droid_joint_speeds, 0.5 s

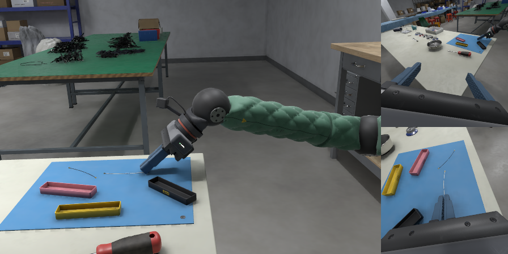R joints 16 64 -4 106 -124 60 16, 803 -617 15, 76 3 -65, 4 -100 0, 2. L joints 47 27 -28 125 -125 73 -10, 741 23 209, 58 -72 -38, -81 -49 -32, 110. Torso joints 484. Camera 767 167 376, -9 -94 -32, -99 10 -3

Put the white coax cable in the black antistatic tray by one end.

[0.10, 0.04, 0.00, 0.02, 0.06, 0.10, 0.02, 1.00, 0.00, 0.00, 0.00, 0.00, 0.00, 0.00, 0.00, 0.00, 0.000]
